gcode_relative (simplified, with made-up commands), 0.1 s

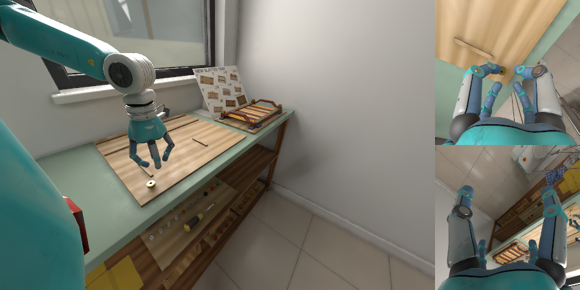R 442 -61 395, 0 0 -100, 0 100 0, 126, tips 0 -73 123, 72 0 123, 0 72 123, -72 0 123. L 263 395 87, -1 0 -100, 96 -29 -1, 33, tips 0 23 123, 23 0 123, 0 -24 123, -23 0 123. Base. Head 42 32. Camera 141 60 332, 63 57 -53, 67 -74 0

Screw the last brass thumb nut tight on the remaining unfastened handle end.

T2 G91 G1 X0.0 Y0.0 Z0.0 A0.0 B0.0 C0.0 S32.7
M100 (base) -11.1 0.0 0.0
